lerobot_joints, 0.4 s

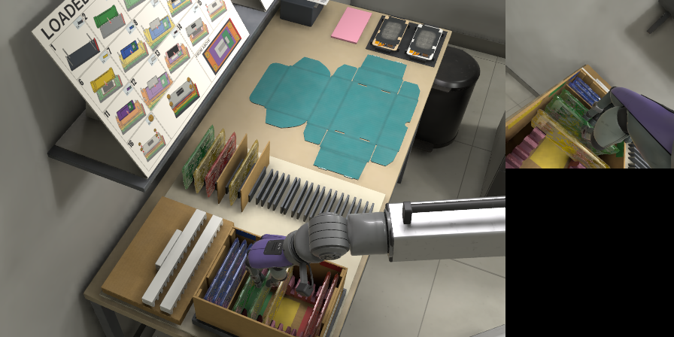R joints -40 82 197 -15 -48 25, 665 481 120, -1 -1 -100, 93 36 -1, 4, tips 15 39 122, 24 58 122, 7 57 123, -8 28 64, -17 31 57. Torso joints 673. Base. Camera 292 946 1205, 42 -48 -77, -76 -65 0
{"j1.pos": -39.5, "j2.pos": 82.4, "j3.pos": 197.1, "j4.pos": -14.8, "j5.pos": -48.3, "j6.pos": 24.8, "grip.pos": 4, "thumb_x.pos": 15.2, "thumb_y.pos": 38.9, "thumb_z.pos": 121.7, "index_x.pos": 23.6, "index_y.pos": 58.3, "index_z.pos": 122.0, "middle_x.pos": 7.0, "middle_y.pos": 56.8, "middle_z.pos": 122.8, "ring_x.pos": -7.5, "ring_y.pos": 28.0, "ring_z.pos": 64.4, "little_x.pos": -16.9, "little_y.pos": 30.9, "little_z.pos": 56.9, "t1.pos": 672.5, "forward.pos": 0.0, "left.pos": 0.0, "turn_left.pos": 0.0}

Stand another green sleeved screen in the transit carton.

{"j1.pos": -39.5, "j2.pos": 82.3, "j3.pos": 197.4, "j4.pos": -14.8, "j5.pos": -48.2, "j6.pos": 24.9, "grip.pos": 6, "thumb_x.pos": 14.7, "thumb_y.pos": 38.4, "thumb_z.pos": 121.7, "index_x.pos": 23.7, "index_y.pos": 59.5, "index_z.pos": 122.1, "middle_x.pos": 7.0, "middle_y.pos": 57.8, "middle_z.pos": 122.8, "ring_x.pos": -7.5, "ring_y.pos": 28.0, "ring_z.pos": 64.4, "little_x.pos": -16.5, "little_y.pos": 31.0, "little_z.pos": 57.6, "t1.pos": 672.5, "forward.pos": -0.1, "left.pos": -0.1, "turn_left.pos": 0.0}
